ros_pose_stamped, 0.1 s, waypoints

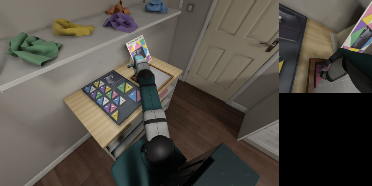R 725 -324 40, -23 8 -97, 88 -40 -24, 4, tips 15 33 124, 16 59 125, 6 44 71. Base. Camera 4 129 769, 54 -37 -76, -56 -83 0
pose: {position: {x: 0.7246, y: -0.3242, z: 0.0400}, orientation: {x: -0.834, y: -0.538, z: 0.076, w: 0.098}}
gripper: {position: 0.0035}
thumb: {thumb_x: 0.0148, thumb_y: 0.0333, thumb_z: 0.1243}
index: {index_x: 0.0157, index_y: 0.0595, index_z: 0.1250}
middle: {middle_x: 0.0063, middle_y: 0.0441, middle_z: 0.0706}
base: {forward: 0.0000, left: 0.0000, turn_left: 0.000}

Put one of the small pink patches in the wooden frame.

pose: {position: {x: 0.7281, y: -0.3177, z: 0.0401}, orientation: {x: -0.834, y: -0.537, z: 0.077, w: 0.098}}
gripper: {position: 0.0000}
thumb: {thumb_x: 0.0154, thumb_y: 0.0355, thumb_z: 0.1238}
index: {index_x: 0.0155, index_y: 0.0577, index_z: 0.1252}
middle: {middle_x: 0.0063, middle_y: 0.0438, middle_z: 0.0707}
